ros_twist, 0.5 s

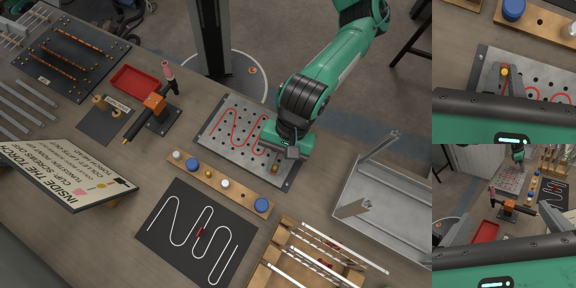R 429 -307 1131, 24 85 -46, 96 -15 22, 110. L 696 166 857, 38 -19 -90, -44 -90 0, 15. Camera 878 67 1454, -39 -7 -92, 3 100 -9

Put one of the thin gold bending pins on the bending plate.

right_twist: {linear: {x: 0.000, y: 0.001, z: 0.000}, angular: {x: 0.00, y: 0.00, z: 0.00}}
right_gripper: {position: 0.110}
left_twist: {linear: {x: 0.000, y: 0.001, z: -0.003}, angular: {x: 0.00, y: 0.00, z: 0.00}}
left_gripper: {position: 0.029}
